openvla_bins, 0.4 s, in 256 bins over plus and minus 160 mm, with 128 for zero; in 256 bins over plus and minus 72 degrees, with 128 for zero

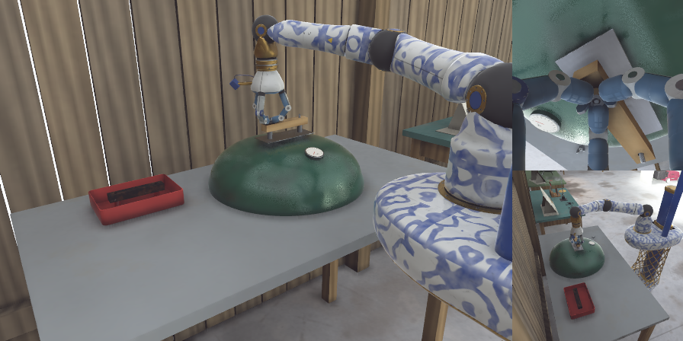R 35 -134 1159, 4 93 36, 44 -34 83, 10, tips 0 -13 130, 12 3 130, -12 8 132. Base. Camera 481, -3 -93 -36

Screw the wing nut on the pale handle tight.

129 128 129 131 209 159 0 128 128 128 128 129 130 128 127 129 128 128 128
